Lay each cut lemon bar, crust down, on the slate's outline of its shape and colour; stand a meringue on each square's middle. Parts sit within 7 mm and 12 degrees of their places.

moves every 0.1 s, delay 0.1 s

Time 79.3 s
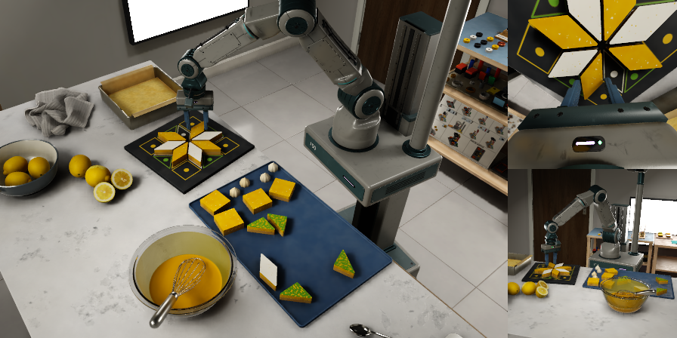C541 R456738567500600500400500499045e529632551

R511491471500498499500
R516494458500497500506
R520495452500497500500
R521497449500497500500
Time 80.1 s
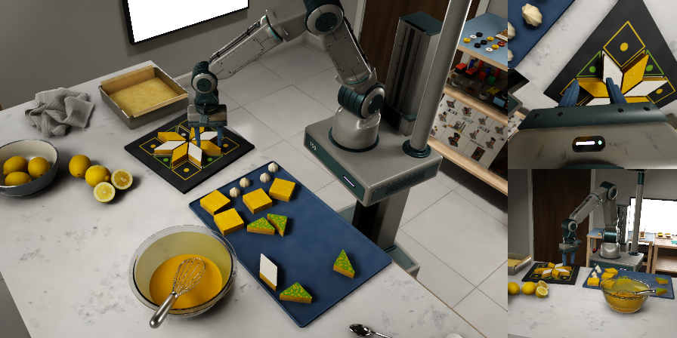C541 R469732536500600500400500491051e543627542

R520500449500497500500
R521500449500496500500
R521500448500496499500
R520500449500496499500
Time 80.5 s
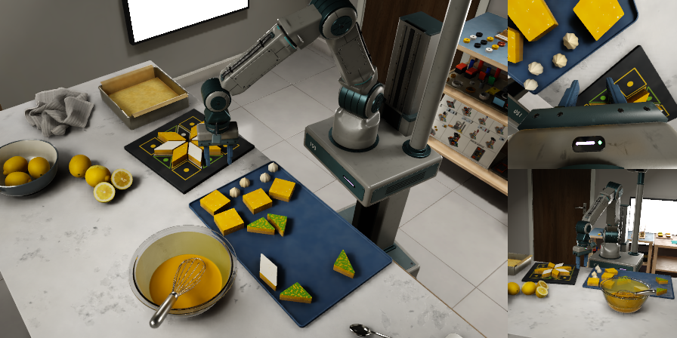C541 R478732514500600500401500486051e549626535

R520500448499496500500e511505480
R521499449499497500500
R521499448500497500500
R520500449500496500500
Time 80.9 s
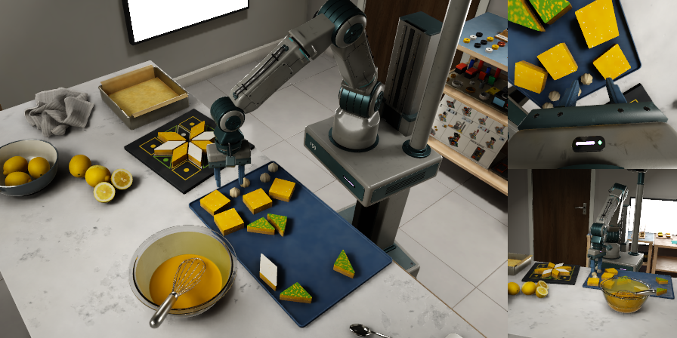C541 R487732493500600500402500481051e553628528

R520500449500496500500
R521500449499496500500
R521501449499497500500
R521503449500497500500e507515475
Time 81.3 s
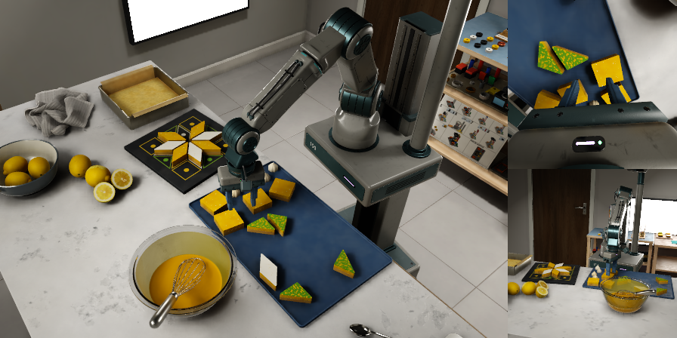C541 R495732472500600500403500476051e556632520

R520505448500496500500e507519472
R520507448500496500500
R519508451499497500500
R518508454499497500500
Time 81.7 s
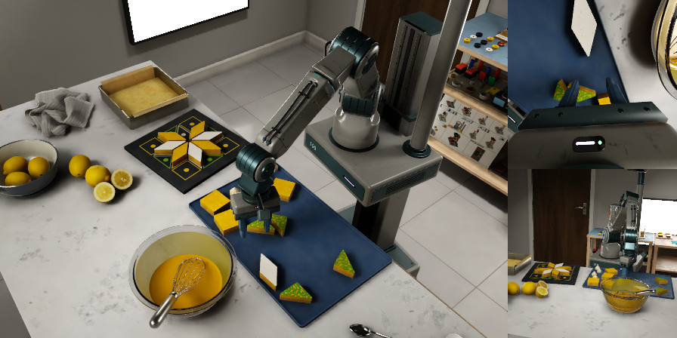C541 R504734450500600501404500471051e559640509

R514506465
R509504477500498500500
R504501490
hold
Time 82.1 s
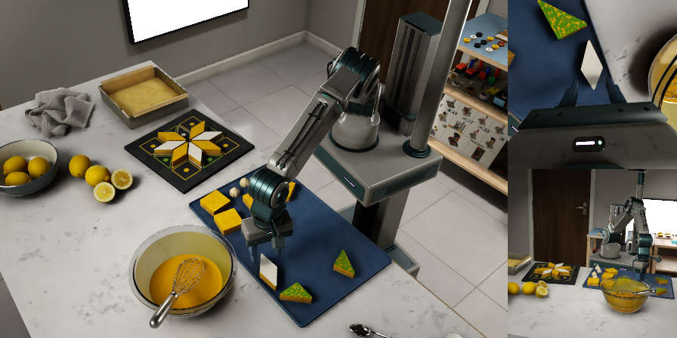C541 R510737436500600500405500468051e559647501

R500500500
hold
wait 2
R499509500
R499518500
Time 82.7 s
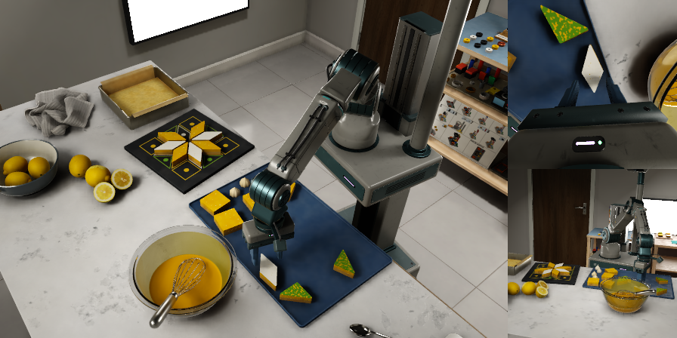C541 R510737434500600500406500467051e559648501

R499519500
R500512500
hold
R500501500
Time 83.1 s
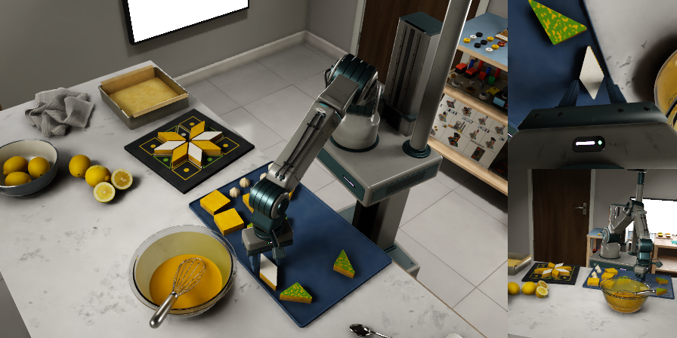C541 R510743434500600500406500467051e558650499

hold
R500500501500500500483
hold
hold
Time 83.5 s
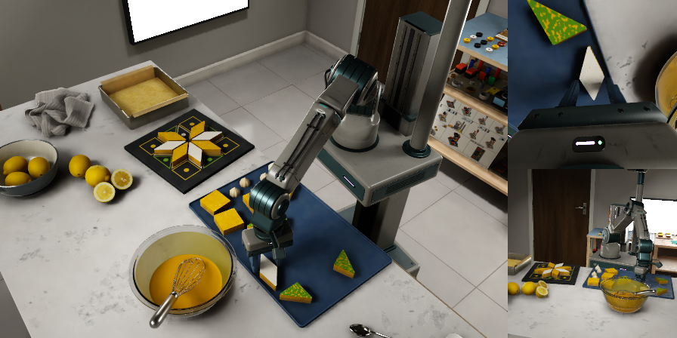C541 R510744434500600500406500467039e558650499

hold
hold
hold
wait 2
R500487500
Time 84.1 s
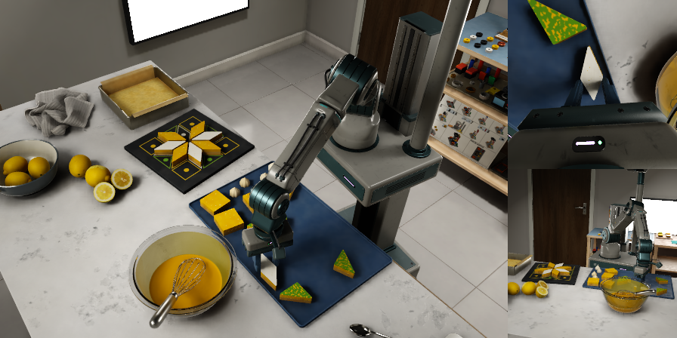C541 R510744434500600500406500467036e558650499

R499474501
R496470507e504487509
R492477516e503486512
R486484529e499482518
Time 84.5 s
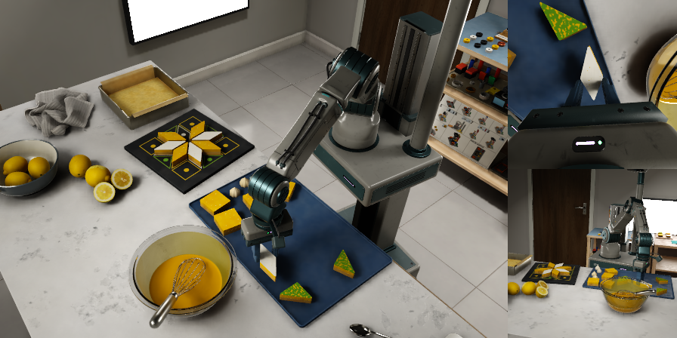C541 R509735436500600500406500467036e559647501

R480489542500499500500e495479523
R475493550e493479526
R474496552500499500500e492481525
R475498552e492484524
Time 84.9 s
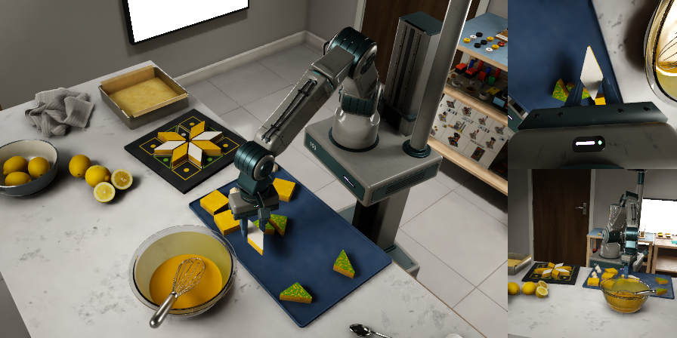C541 R501731453500600500406500466036e558639510

R475498553500499500500e492486524
R475499553e491488523
R474499553
R474499552501499500500
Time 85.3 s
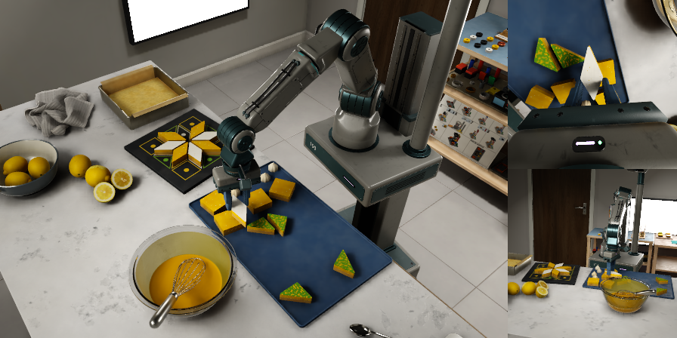C541 R490730475500600500406500465036e554633520

R474499552
R475500552500499500500
R475500553
R475500553500499500500e488497516
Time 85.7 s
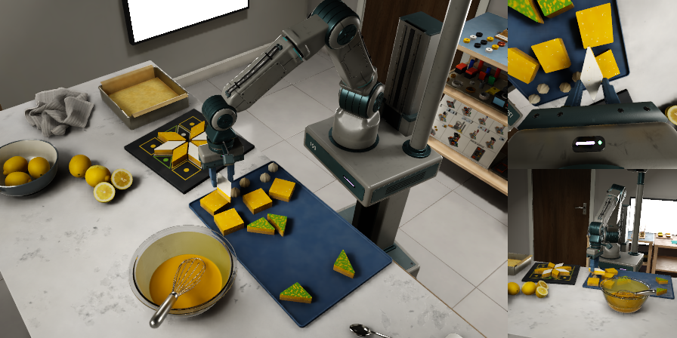C541 R479730497500600500407500464036e549629529

R475499552
R475500551
R474500552500499500500
R474500553
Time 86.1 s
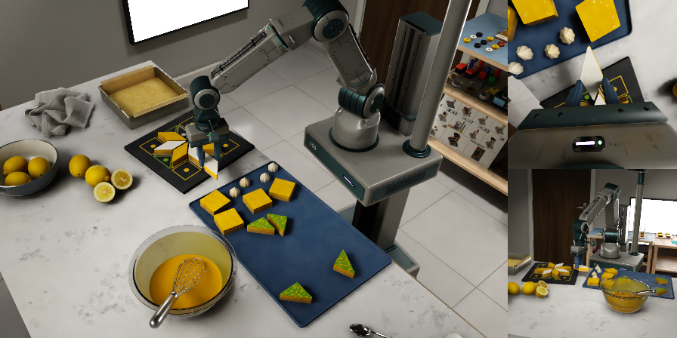C541 R468730518500600500407500463036e544628536

R475500552501499500500
R475500552e482506513
R475502552500499500500e480508513
R475504552
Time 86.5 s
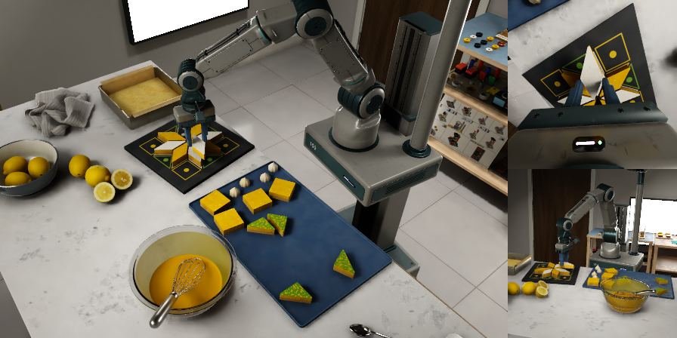C541 R458730540500600500408500462036e536630543

R474505552500499501500
R475507551
R478507547
R483505535
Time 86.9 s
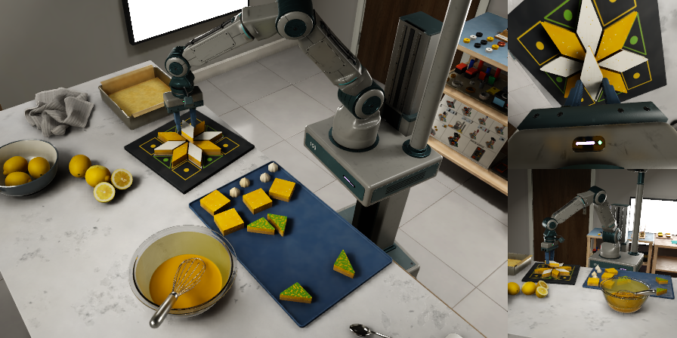C541 R447733561500600500408500461036e527634550

R489502523500499500500
R495500510
hold
R500500500
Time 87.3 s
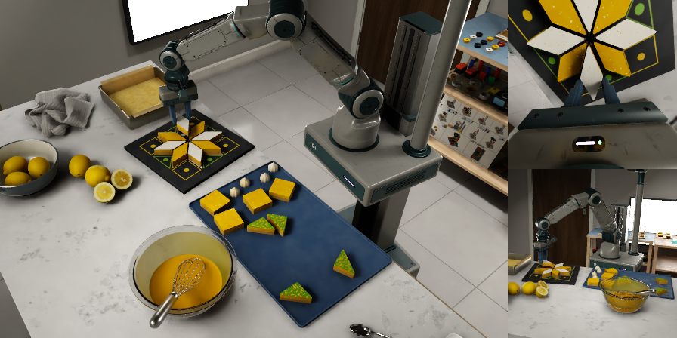C541 R443734569500600500408500460036e521638555

hold
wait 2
R499511499
R499522499
R499522500
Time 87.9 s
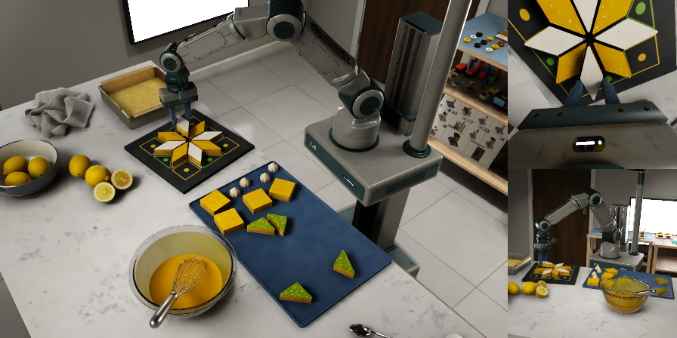C541 R443737569500600500408500460036e521638555

R500513500e495506496
hold
R500501499500500500509
hold
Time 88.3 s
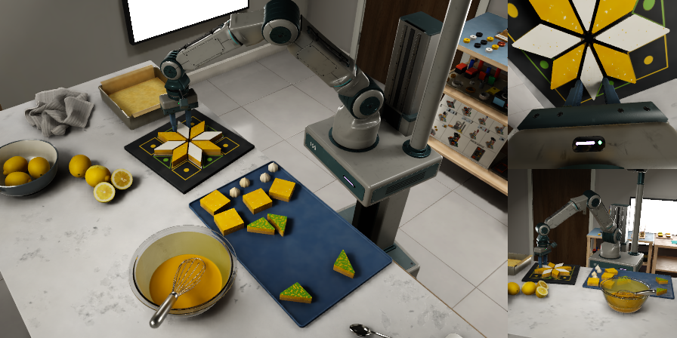C541 R443742569500600500408500460041e518641554

hold
hold
R500490500
R501482499
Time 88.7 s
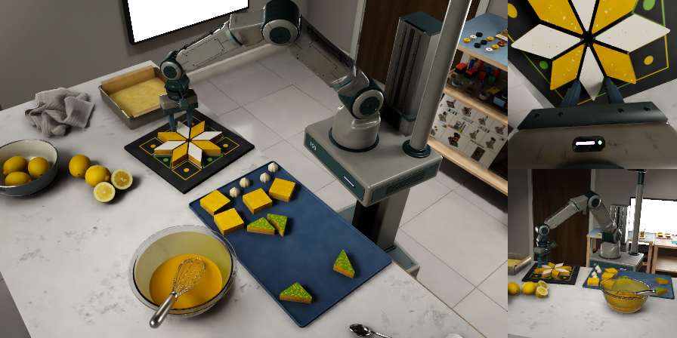C541 R443742569500600500408500460045e518641554

R505480494
R512485487
R521490475500501500500
R530493465500502500503
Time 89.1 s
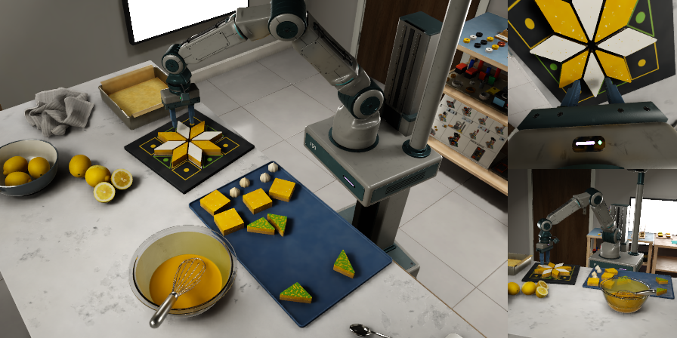C541 R446734566500600500408500460045e522637554

R535495458
R537497456500501500500
R537498455500502500500e530486484
R538499455
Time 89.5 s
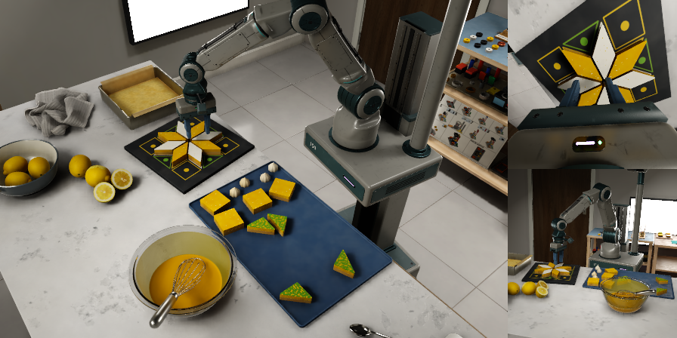C541 R460733548500600500407499462048e534629549

R537499455500501499500
R537499456500502499500
R537499456
R538500456500501500500
